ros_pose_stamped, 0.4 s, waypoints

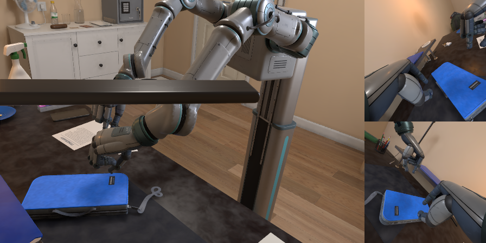R 670 164 917, 25 22 -94, 73 60 34, 4, tips 15 31 122, 15 64 122, 7 36 87, -9 31 78, -19 32 71. L 716 343 923, 21 -19 -96, -87 41 -28, 4, tips 15 -31 122, 16 -64 122, 6 -36 87, -9 -31 79, -19 -32 71. Camera 818 921 1328, -40 -80 -44, -90 42 6
right_pose: {position: {x: 0.6696, y: 0.1640, z: 0.9172}, orientation: {x: 0.419, y: 0.892, z: 0.158, w: 0.068}}
right_gripper: {position: 0.0041}
right_thumb: {thumb_x: 0.0148, thumb_y: 0.0311, thumb_z: 0.1221}
right_index: {index_x: 0.0155, index_y: 0.0642, index_z: 0.1225}
right_middle: {middle_x: 0.0066, middle_y: 0.0362, middle_z: 0.0871}
right_ring: {ring_x: -0.0086, ring_y: 0.0314, ring_z: 0.0781}
right_little: {little_x: -0.0185, little_y: 0.0323, little_z: 0.0705}
left_pose: {position: {x: 0.7164, y: 0.3426, z: 0.9226}, orientation: {x: -0.525, y: 0.838, z: -0.140, w: 0.041}}
left_gripper: {position: 0.0036}
left_thumb: {thumb_x: 0.0149, thumb_y: -0.0314, thumb_z: 0.1218}
left_index: {index_x: 0.0155, index_y: -0.0637, index_z: 0.1224}
left_middle: {middle_x: 0.0062, middle_y: -0.0363, middle_z: 0.0871}
left_ring: {ring_x: -0.0087, ring_y: -0.0312, ring_z: 0.0786}
left_little: {little_x: -0.0186, little_y: -0.0320, little_z: 0.0707}

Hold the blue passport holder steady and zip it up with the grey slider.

right_pose: {position: {x: 0.6698, y: 0.1642, z: 0.8382}, orientation: {x: 0.419, y: 0.892, z: 0.158, w: 0.069}}
right_gripper: {position: 0.0039}
right_thumb: {thumb_x: 0.0147, thumb_y: 0.0312, thumb_z: 0.1221}
right_index: {index_x: 0.0154, index_y: 0.0644, index_z: 0.1227}
right_ring: {ring_x: -0.0086, ring_y: 0.0314, ring_z: 0.0775}
right_little: {little_x: -0.0175, little_y: 0.0325, little_z: 0.0704}
left_pose: {position: {x: 0.7164, y: 0.3428, z: 0.8431}, orientation: {x: -0.525, y: 0.838, z: -0.139, w: 0.040}}
left_gripper: {position: 0.0039}
left_thumb: {thumb_x: 0.0152, thumb_y: -0.0313, thumb_z: 0.1225}
left_index: {index_x: 0.0151, index_y: -0.0639, index_z: 0.1228}
left_middle: {middle_x: 0.0062, middle_y: -0.0368, middle_z: 0.0872}
left_ring: {ring_x: -0.0088, ring_y: -0.0309, ring_z: 0.0783}
left_little: {little_x: -0.0181, little_y: -0.0323, little_z: 0.0711}
